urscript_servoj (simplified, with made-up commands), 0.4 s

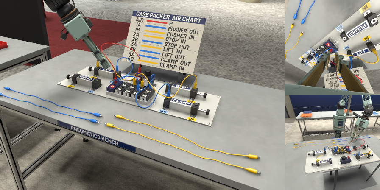R joints 0 49 88 -50 36 86, 997 -150 152, 28 -45 -85, 74 66 -11, 21. Torso joints 167. Camera 128 -725 567, 80 34 -49, 41 -91 3
servoj([-0.0041, 0.8494, 1.5376, -0.8778, 0.6334, 1.5096])
rq_move(224)
set_torso([0.167])

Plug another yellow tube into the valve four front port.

servoj([0.1093, 0.8670, 1.4330, -0.4806, 0.7850, 1.2534])
